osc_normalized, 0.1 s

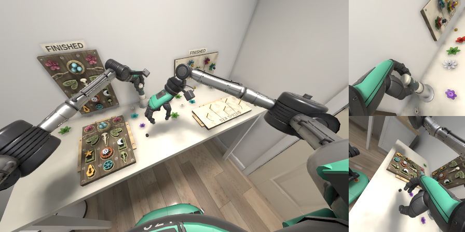R 462 -33 118, -1 1 -100, -7 100 1, 45, tips 15 17 125, 24 76 125, 6 76 125, -10 40 66, -22 39 59. L 710 47 132, 20 -6 -98, -94 27 -21, 27, tips 15 -26 124, 24 -68 125, 6 -68 125, -10 -43 55, -22 -42 51. Base. Head -12 42. Camera 111 -17 497, 68 -15 -72, -21 -98 1

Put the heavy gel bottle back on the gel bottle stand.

[0.000, 0.000, 0.000, 0.000, 0.000, 0.000, 0.06, 0.000, 0.000, 0.000, 0.000, 0.000, 0.000, 0.000, 0.000, 0.000, 0.000, 0.000, 0.000, 0.000, 0.000, 0.000, -0.004, 0.002, -0.014, 0.000, 0.000, 0.000, 0.73, 0.001, 0.011, 0.006, 0.000, 0.000, 0.000, -0.001, -0.008, 0.000, 0.000, 0.000, 0.000, 0.000, 0.000, 0.000, 0.000, 0.000, 0.000, 0.000, 0.000]
